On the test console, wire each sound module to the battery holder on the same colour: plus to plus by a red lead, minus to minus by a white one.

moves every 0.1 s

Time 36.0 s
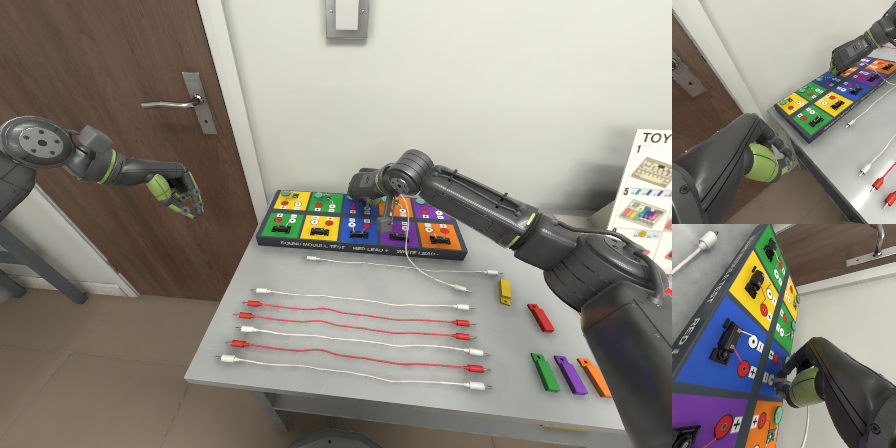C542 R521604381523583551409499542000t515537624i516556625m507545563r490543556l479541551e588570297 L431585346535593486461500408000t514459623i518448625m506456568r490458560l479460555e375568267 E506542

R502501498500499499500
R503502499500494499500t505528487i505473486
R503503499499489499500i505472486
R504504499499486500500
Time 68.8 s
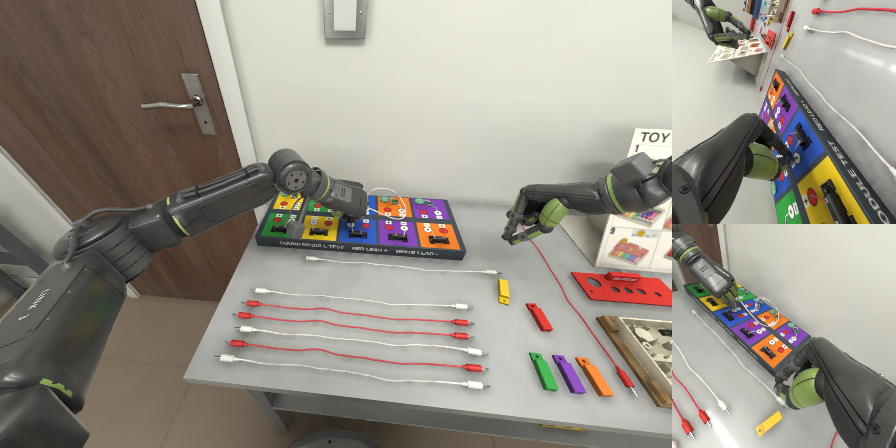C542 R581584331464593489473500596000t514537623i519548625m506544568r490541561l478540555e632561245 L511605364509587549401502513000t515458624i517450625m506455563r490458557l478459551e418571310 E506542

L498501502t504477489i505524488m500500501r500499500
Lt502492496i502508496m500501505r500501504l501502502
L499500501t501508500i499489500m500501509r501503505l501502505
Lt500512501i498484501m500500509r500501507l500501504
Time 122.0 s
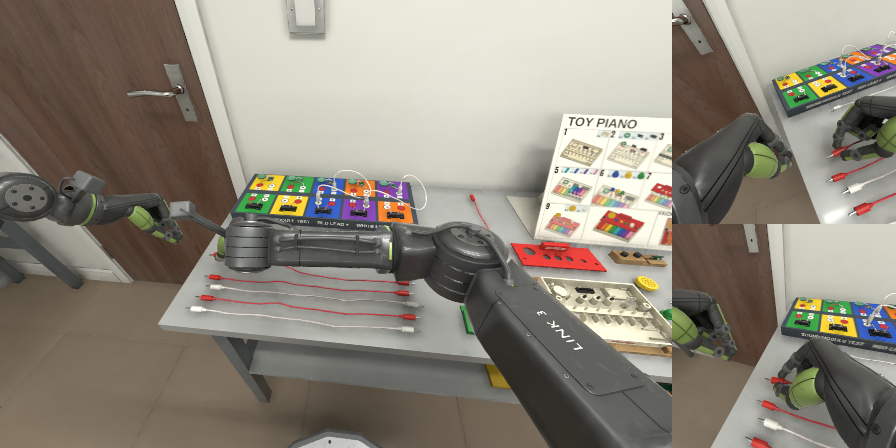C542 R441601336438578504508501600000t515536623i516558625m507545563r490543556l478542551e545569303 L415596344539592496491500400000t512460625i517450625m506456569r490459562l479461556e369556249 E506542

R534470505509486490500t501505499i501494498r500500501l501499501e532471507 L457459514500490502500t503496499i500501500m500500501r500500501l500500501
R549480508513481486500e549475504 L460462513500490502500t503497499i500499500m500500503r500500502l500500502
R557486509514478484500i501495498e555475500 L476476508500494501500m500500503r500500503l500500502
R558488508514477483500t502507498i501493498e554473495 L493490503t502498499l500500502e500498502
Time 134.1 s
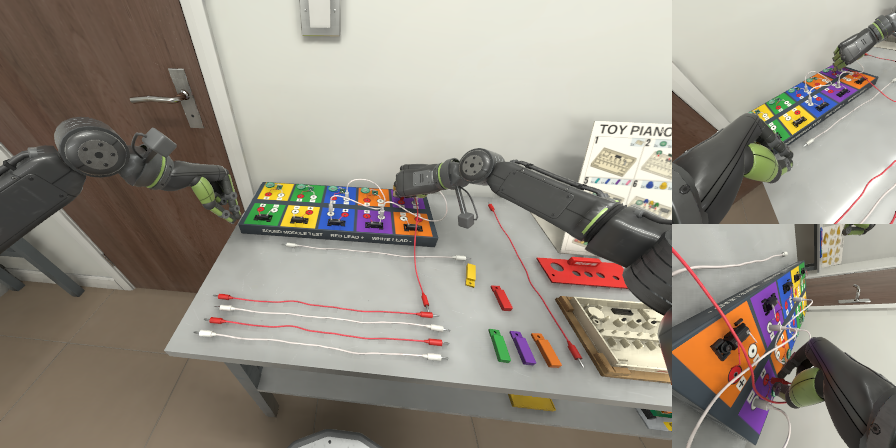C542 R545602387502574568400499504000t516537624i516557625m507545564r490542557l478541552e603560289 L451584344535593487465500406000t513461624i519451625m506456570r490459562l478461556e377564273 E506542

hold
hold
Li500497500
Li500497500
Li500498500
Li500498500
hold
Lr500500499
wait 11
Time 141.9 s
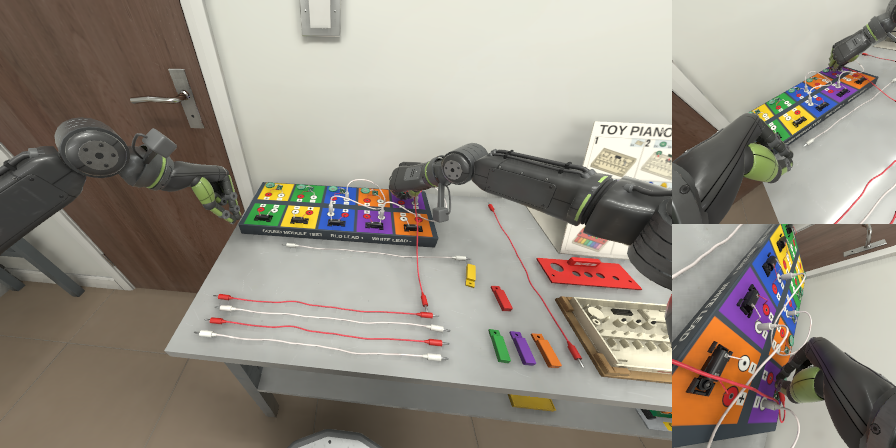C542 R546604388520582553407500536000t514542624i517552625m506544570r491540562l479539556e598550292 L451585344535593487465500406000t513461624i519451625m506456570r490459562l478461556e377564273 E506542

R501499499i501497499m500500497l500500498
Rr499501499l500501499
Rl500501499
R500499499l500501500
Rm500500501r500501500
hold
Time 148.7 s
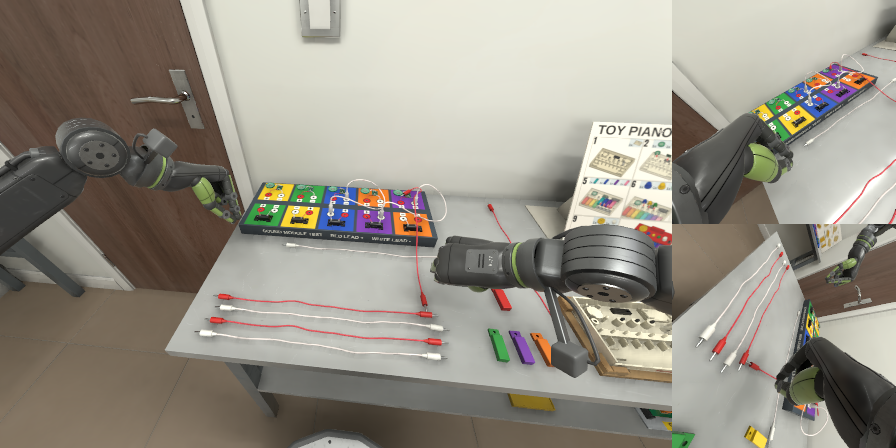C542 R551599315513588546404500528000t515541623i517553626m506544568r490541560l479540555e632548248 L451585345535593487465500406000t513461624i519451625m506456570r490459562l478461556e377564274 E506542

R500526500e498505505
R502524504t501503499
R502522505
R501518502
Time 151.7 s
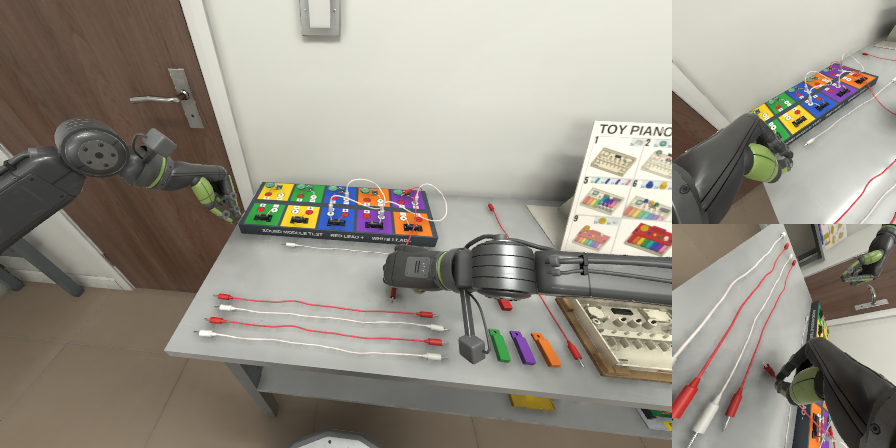C542 R533609323513588545404500528000t514541624i517553625m506544568r490541560l479540555e621551271 L451585344535593487465500406000t513461624i519451625m506456570r490459562l478461556e377564273 E506542

R497455501e499471497
R500461499e501477494
R501480498e500487496
Re500496499
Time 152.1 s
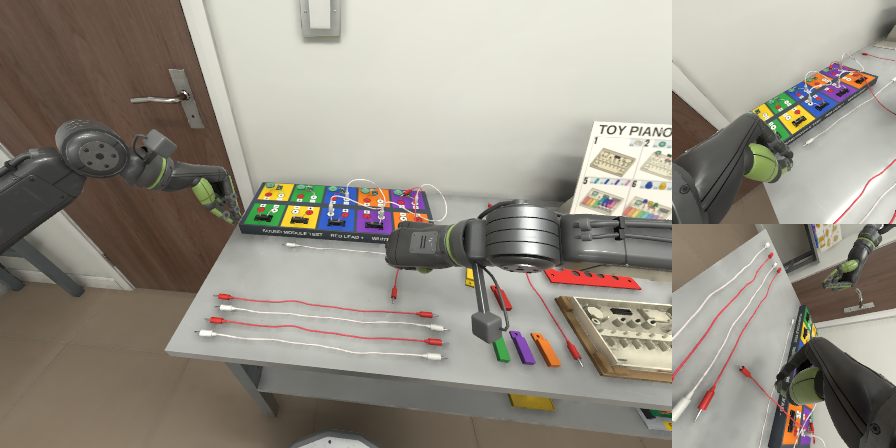C542 R533597323513588545404500528000t514541624i517553625m506544568r490541560l479540555e620542270 L451585344535593487465500406000t513461624i519451625m506456570r490459562l478461556e377564274 E506542

hold
R500500500
hold
hold
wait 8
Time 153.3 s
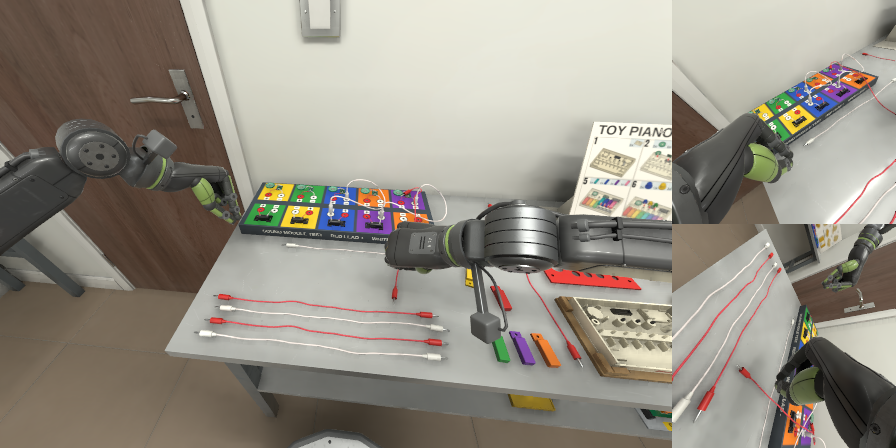C542 R532597323513588545404500528000t514541624i517553625m506544568r490541560l479540555e620542270 L451585344535593487465500406000t513461624i519451625m506456570r490459562l478461556e377564273 E506542

R504494503496510507500 L509498498500498500500
R507488508492521513500 L517496497500496500500
R509486510490525515500 L522495497500495500500
R508487509490525515500 L522496497500495500500
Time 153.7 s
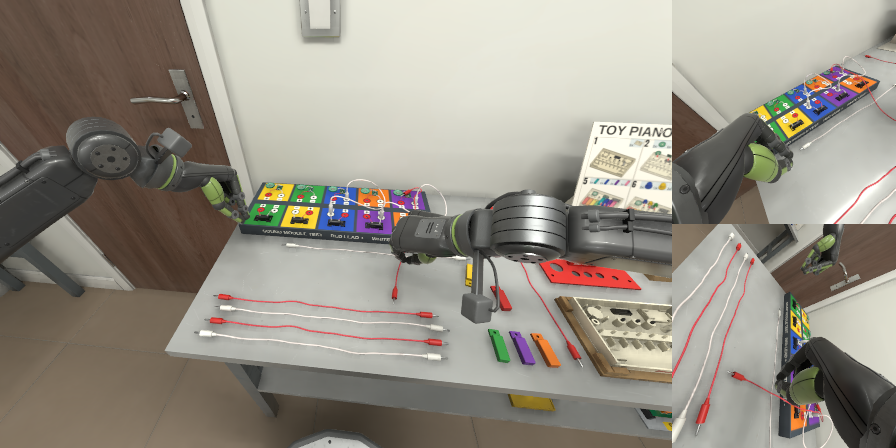C542 R534594325509594534414491550000t514541624i517553625m506544568r490541560l479540555e621543268 L457584344536593489470500405000t513461624i519451625m506456570r490459562l478461556e379565276 E506542

R508487509490525515500 L521497497500495500500
R508487509490525515500 L520496497500495500500
R509487509491525515500e502497496 L521495497500495501500
R509487508491525515500 L521495497500495501500
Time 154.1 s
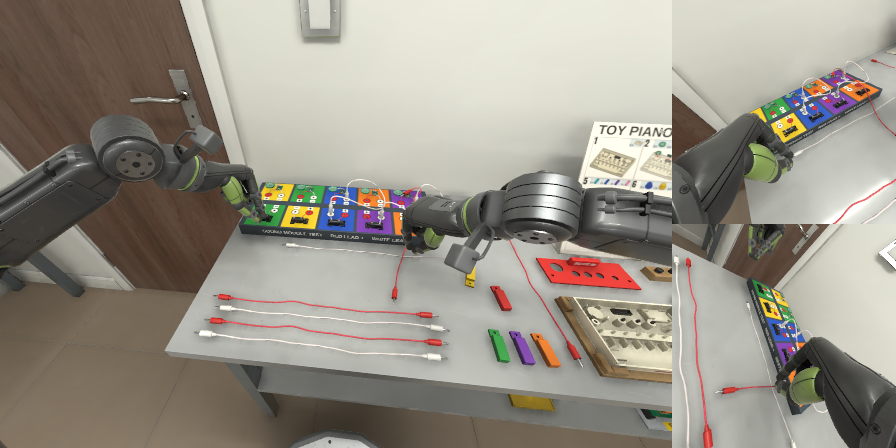C542 R537589329497598517441484579000t514541624i517553625m506544568r490541560l479540555e622544267 L466583343536593491477500403000t513461624i519451625m506456570r490459562l478461556e382565282 E506542

R509487508490525515500 L521496497500496500500
R508488508490525515500 L520496497500496500500
R508488508490525515500 L520496497500495500500
R509488507490525515500 L521496496500495500500
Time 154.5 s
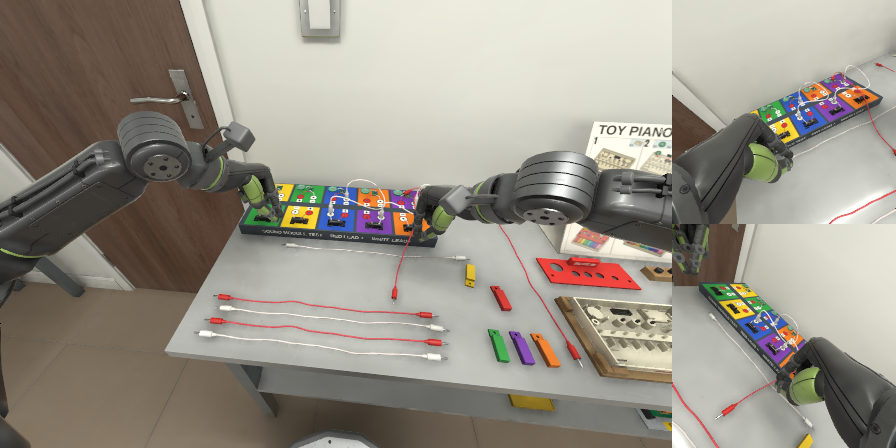C542 R540584332479598507478489597000t514541624i517553625m506544568r490541560l479540555e623543266 L474581342537593493484500401000t513461624i519451625m506456570r490459562l478461556e388565289 E506542

R509488507491525515500 L521496496500495500500
R508488507491523514500e499494499 L519496497500496500500
R505492504494514508500e499495500 L512497498501497500500
hold
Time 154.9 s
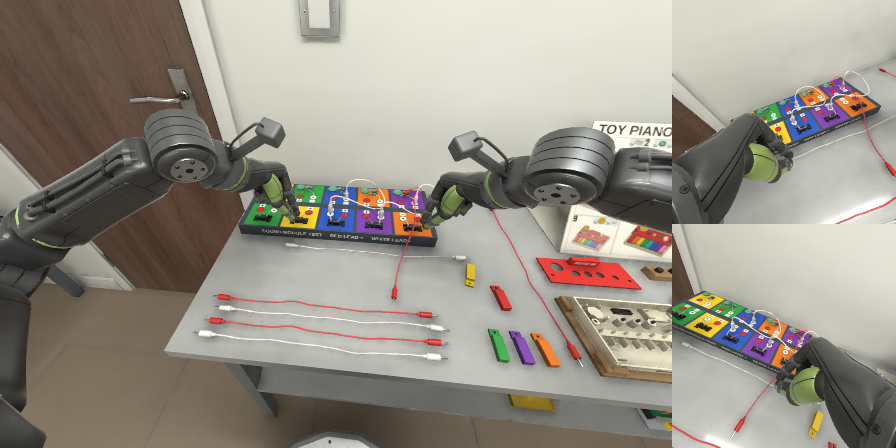C542 R542580335463593504510500600000t514541624i517553625m506544568r490541560l479540555e622542266 L482580341537593496490500401000t513461624i519451625m506456570r490459562l478461556e393565295 E506542

R499499499500501500500 L500499499500500500500
hold
hold
hold
B499499501
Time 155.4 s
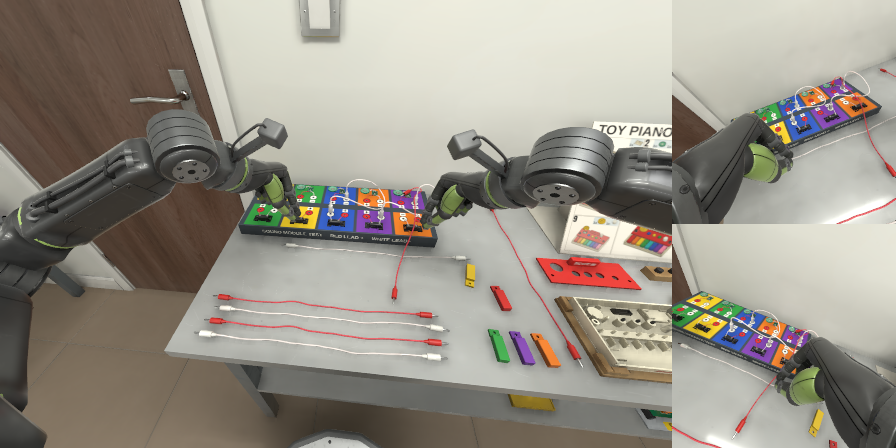C542 R542580335463593504511500599000t514541624i517553625m506544568r490541560l479540555e622542266 L482580341537593496490500401000t513461624i519451625m506456570r490459562l478461556e394565295 E506542

B496495509
B491488522
L501498497 B484480538
B478473550
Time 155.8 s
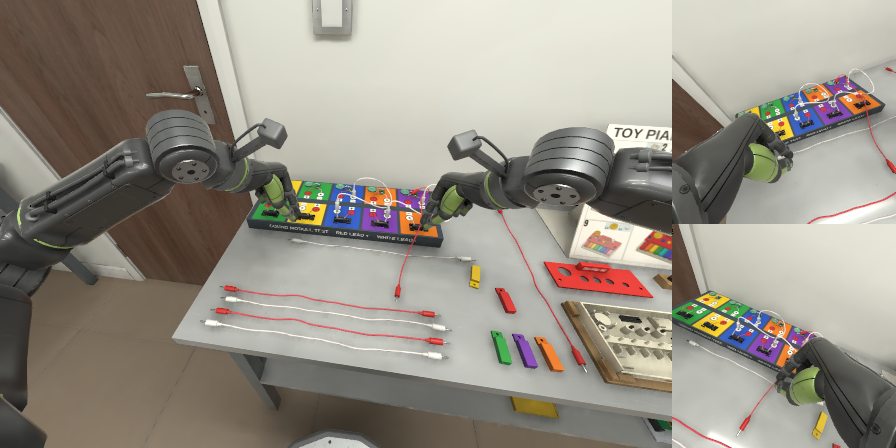C542 R543580334463593504510500599000t514541624i517553625m506544568r490541560l479540555e623542265 L482580341537593496490500401000t513461624i519451625m506456570r490459562l478461556e394565294 E506542

B474467561
B472463568
Li500497500 B471460573
Li500497500 B471460573
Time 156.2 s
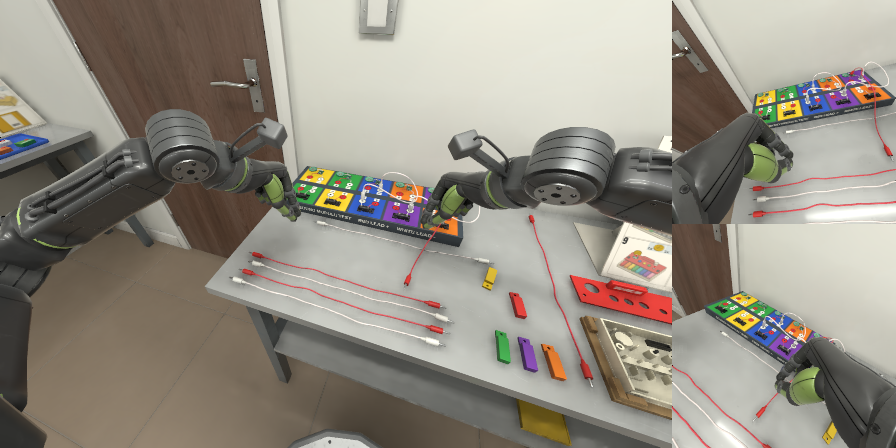C542 R543580335463593504510500599000t514541624i517553625m506544568r490541560l479540555e623542266 L482580341537593496490500401000t513461624i519451625m506456570r490459562l478461556e394565295 E506542

Li500497500 B472462570
Li500498500 B474465563
B477470554
B482477543
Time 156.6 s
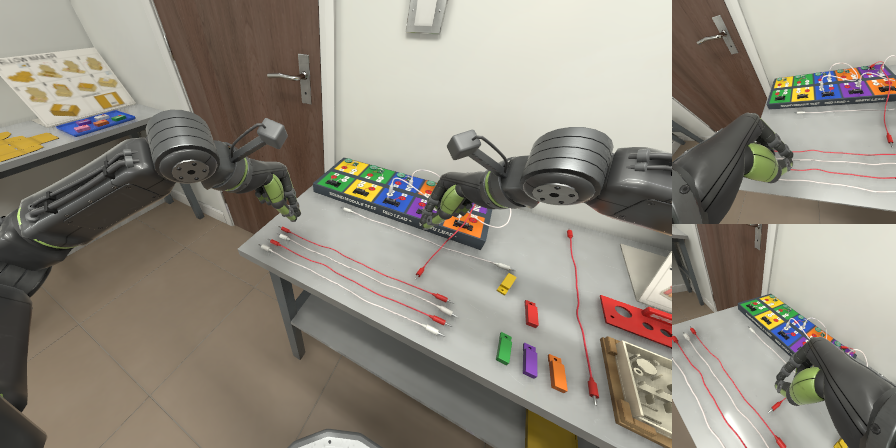C542 R542580335463593504510500599000t514541624i517553625m506544568r490541560l479540555e622542267 L482580341537593496490500401000t513461624i519451625m506456570r490459562l478461556e393565296 E506542

B488485529
B494493514
hold
hold
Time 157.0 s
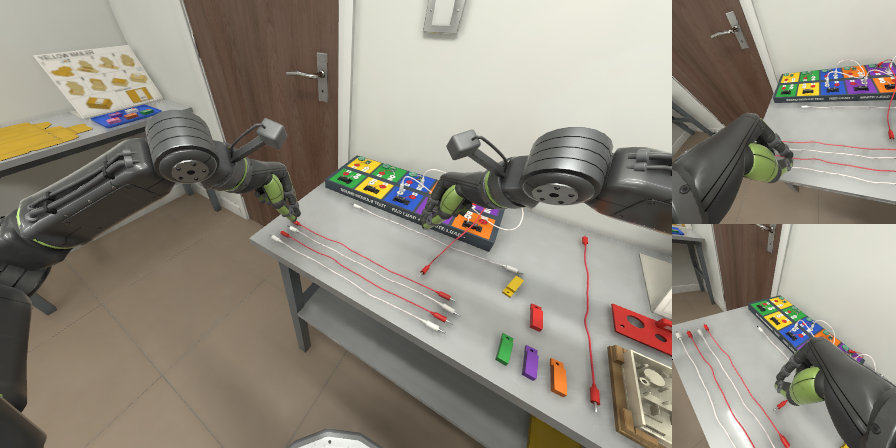C542 R542580335463593504510500599000t514541624i517553625m506544568r490541560l479540555e622542266 L482580341537593496490500401000t513461624i519451625m506456570r490459562l478461556e393565295 E506542

hold
hold
hold
hold
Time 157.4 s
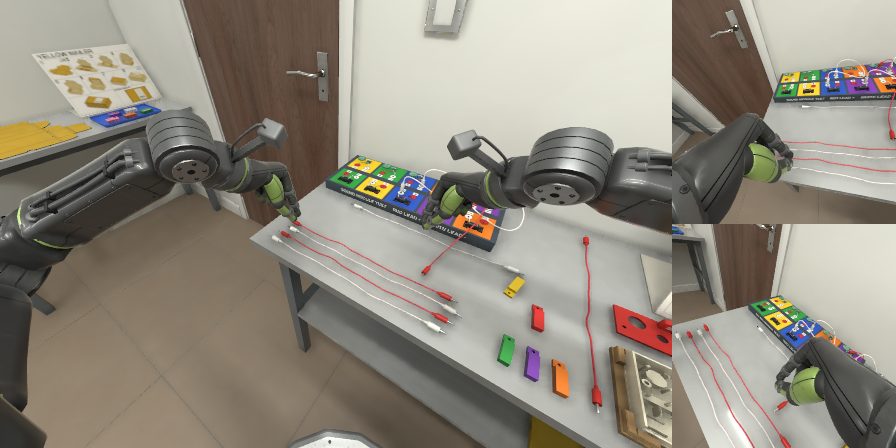C542 R542580335463593504510500599000t514541624i517553625m506544568r490541560l479540555e622542266 L482580341537593496490500401000t513461624i519451625m506456570r490459562l478461556e393565295 E506542

R504509499499492503500 L524507494500491500500
R509519500497484505500t501499500i500501500m500500501r500500502l500500501 L549516489500483500500
R513524500496480507500t500492501i499508501m500500504r500499503l500500502 L563519486501479500500
R513524500497480507500t500487501i498512501m500500506r500498504l500500503 L563518486501479499500
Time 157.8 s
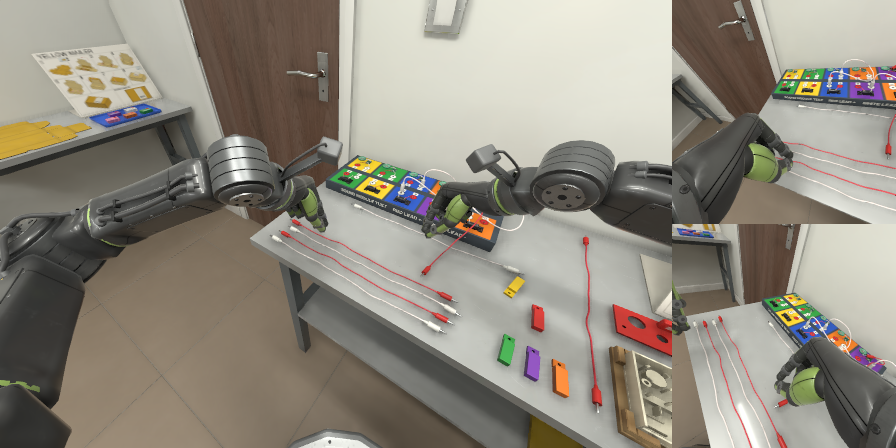C542 R545586335458590493491504600000t515539624i517555625m506544570r490541562l478540556e625548262 L499585338538593503510500400000t513461624i519451625m506456570r490459562l478461556e410567306 E506542

R512523500497480507500t500489500r500499503l500500502 L561518485501479499500e577499529
R510522499497480507500i499506500r500500502l500500502 L560518485501479499500e577482522
R509522500497480506500t500498500 L559517486501478499500e578469514
R509523500497480506500r500501501l500499501 L559518486500478499500e581467505
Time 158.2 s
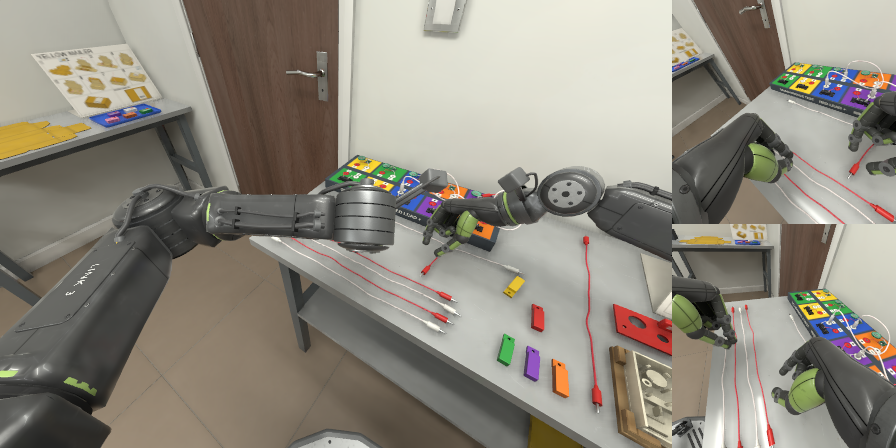C542 R550596334453585476463506593011t515528624i515565626m506544574r490540565l478540558e626555262 L525593332536592516540501408000t513461624i519451625m506456570r490459562l478461556e443561316 E506542

R509522499497480507500r500500501 L558519487500479499500e581475494
R509522499498480507500t500501500 L554522488501481499500e576493486
R508523499498480507500l501499501 L538531491501487499500
R507521500497482506500 L519537494500493499500
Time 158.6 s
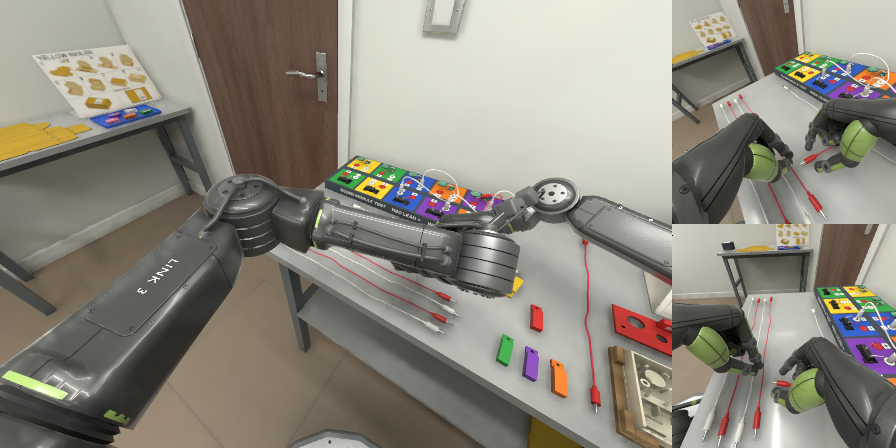C542 R553606334454579459437504578011t515529624i515565626m506544574r490540566l478539559e622564267 L546604327531592526562501422000t513461624i519451625m506456570r490459562l478461556e472558312 E506542

R503512500498489503500 L505524498
R500504499500495501500 L500508499
Li500497500
Li500497500
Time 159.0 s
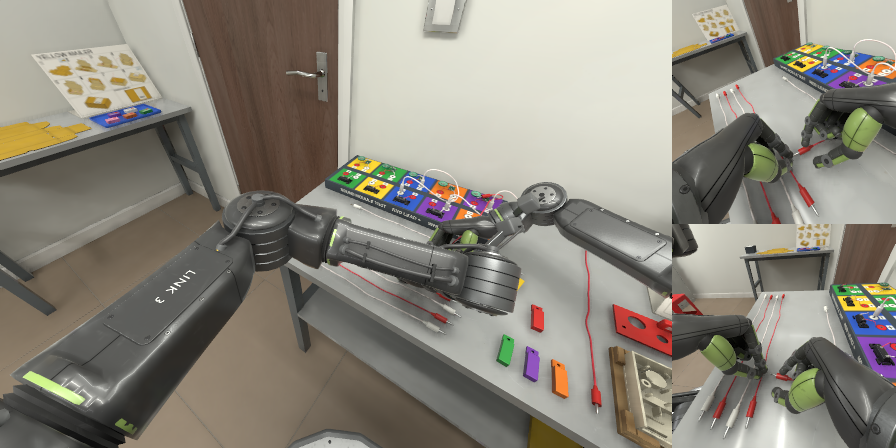C542 R555610334456576453429503570010t515529624i515565626m506544574r490540566l479539560e620567270 L548611326531591526564500423000t513461624i519451625m506456570r490459562l478461556e475562310 E506542

Li500497500
Li500498500
R498498500
R498498501 L498498500
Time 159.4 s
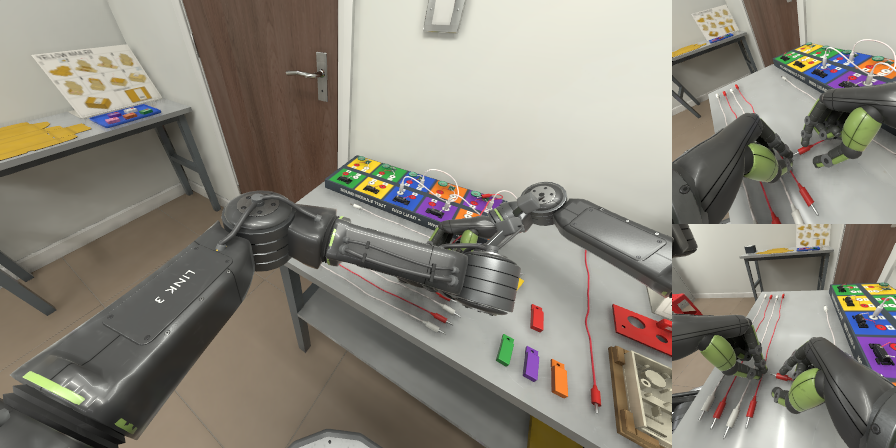C542 R555609334456576453429503570010t515529624i515565626m506544574r490540566l479539560e619567270 L548611326531591526564500423000t513461624i519451625m506456570r490459562l478461556e475562310 E506542

hold
hold
R499499499 L499499499
Lm500500499
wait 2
R496502502 L499503503
R492506504 L500507507500499500500
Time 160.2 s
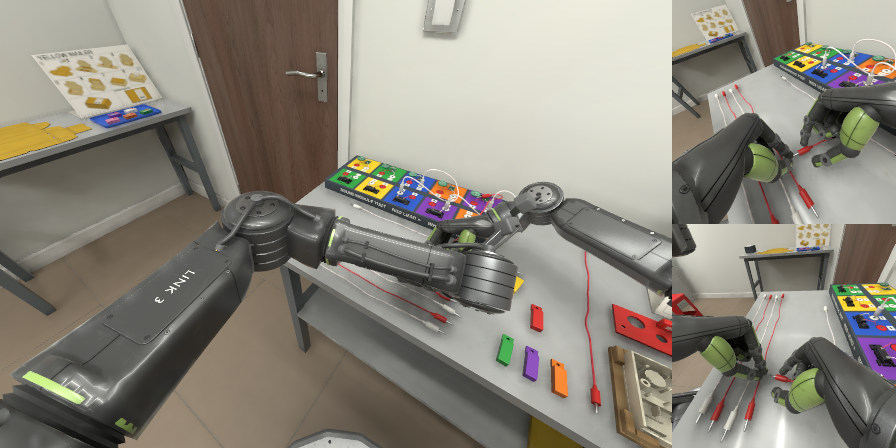C542 R554610335456577453429503570010t515529624i515565626m506544574r490540566l479539560e619567271 L548612328531591526564500423000t513461624i519451625m506456569r490459562l478461556e474562311 E506542

R492508505 L500509509
R494507504 L500508506
R496506502 L499506503e500510499
R498505500 L499505500e498513499
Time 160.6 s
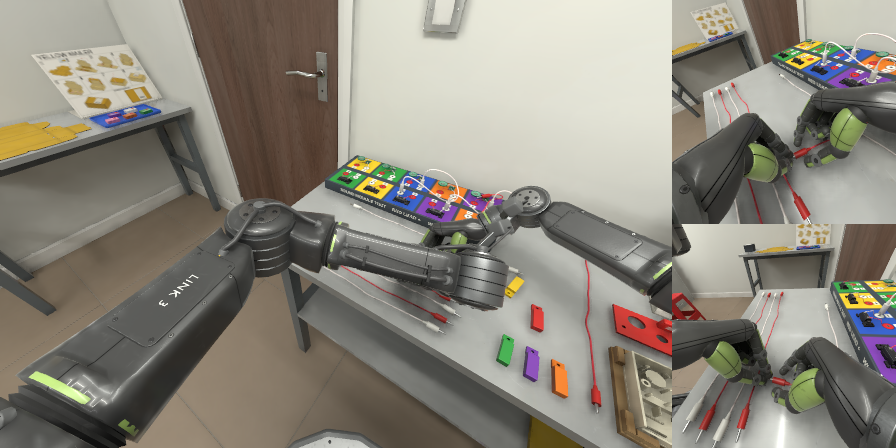C542 R552614337456576453429503570010t515529624i515565626m506544574r490540566l479539560e617569273 L548615330531591526565500424000t513461624i519451625m506456569r490459562l478461556e475565310 E506542

R499505499 L499505499e501512498
R499504499 L499505499e501511498
R499503499 Lt501497499
Ri499500500 L499504500i500498500
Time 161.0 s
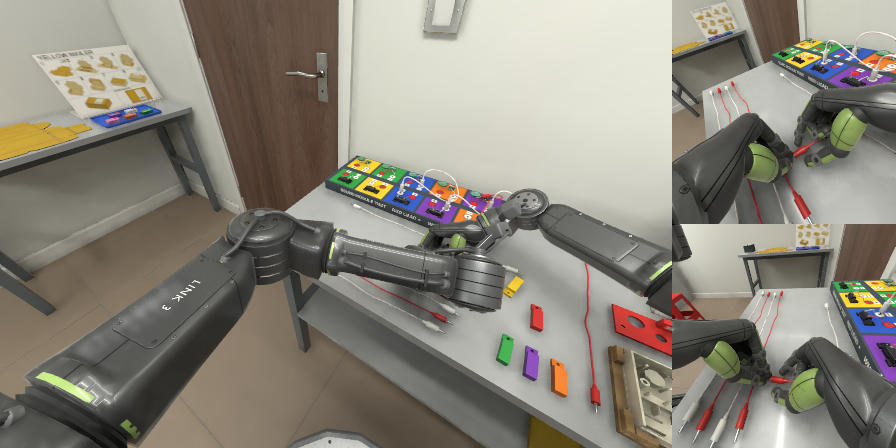C542 R552615337456577453429502571010t515529624i516564626m506544574r490540566l479539560e617570274 L548616330531591527565500424000t513461624i519451625m506456569r490459562l478461556e474569310 E506542

Li500498500l501499499
Lt500497499i500498500
Rt500504500i500494500 Lt500495498i500499499
R499501498 L499503500t501491496i501504497m500500498r500499498l500500499
R499500497t500504500i500493499 L499501500t501489495i502506496m500500497r500499497l500500498
Rt500504500i500493499 Lm500500497
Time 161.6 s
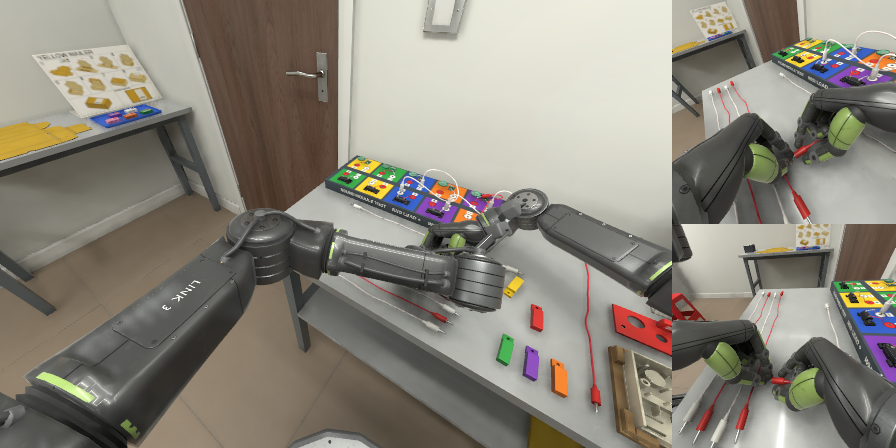C542 R552615337456576453429502571003t515533624i516559626m506544574r490540566l479539560e617570274 L548616330531591526565500424000t513459622i521451624m506456567r490458560l478460554e474569310 E506542

Rt500504500i501494500 Lt501490497i500507497m500500497r500499497l500499498
Rt500501500i500499500 Ll500499498
Rt500507498i501493497m500500499r500501499l500501499 Lt500506503i495496502m500500509r500502508l501502507
Rt501514496i502487495m500500497r500500497l501500497 Lt501504502i495497501
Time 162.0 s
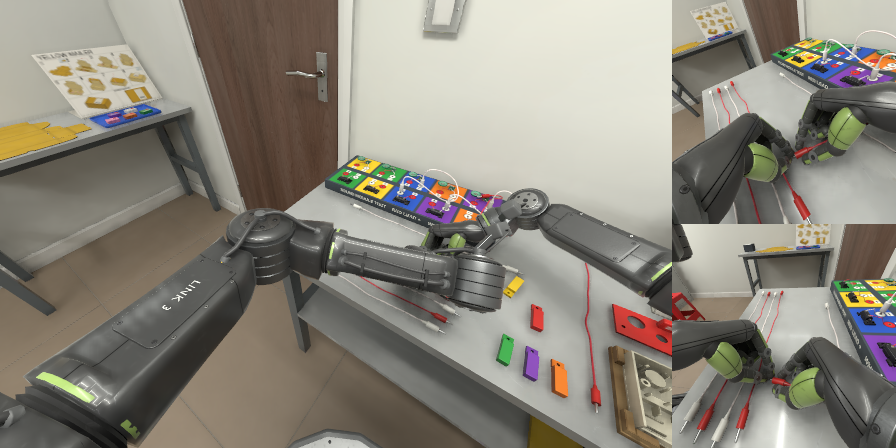C542 R552615337456577453429503571001t515534625i516556626m506544574r490540566l479539560e617570273 L548616330531591527565500424000t513457622i521449625m506457567r490459559l479460554e474569310 E506542

Rt501513496l501500497 Lt501503502
Rt501511497i502489497m500500497r500500497l501500497 Li499501500
Rt501512496i502488496m500500497r500500497l500500497 Lt501501501
Rt501514496i502486495m500500497r500500497 Lt502502501i500503499
